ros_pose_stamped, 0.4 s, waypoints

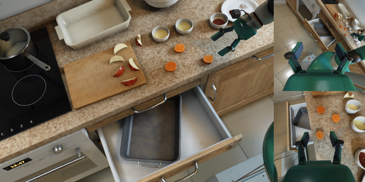R 159 -561 999, 78 -15 -61, -19 -98 0, 65. L 311 93 1165, 47 -74 -49, -62 -67 41, 96. Camera 593 -57 1802, -8 -49 -87, -92 38 -13
right_pose: {position: {x: 0.1594, y: -0.5609, z: 0.9990}, orientation: {x: 0.892, y: -0.085, z: 0.442, w: 0.042}}
right_gripper: {position: 0.0650}
left_pose: {position: {x: 0.3107, y: 0.0927, z: 1.1648}, orientation: {x: 0.834, y: -0.221, z: 0.371, w: 0.342}}
left_gripper: {position: 0.0960}

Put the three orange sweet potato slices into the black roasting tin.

right_pose: {position: {x: 0.1745, y: -0.5641, z: 0.9653}, orientation: {x: 0.892, y: -0.085, z: 0.442, w: 0.042}}
left_pose: {position: {x: 0.3106, y: 0.0923, z: 1.1650}, orientation: {x: 0.835, y: -0.221, z: 0.371, w: 0.342}}
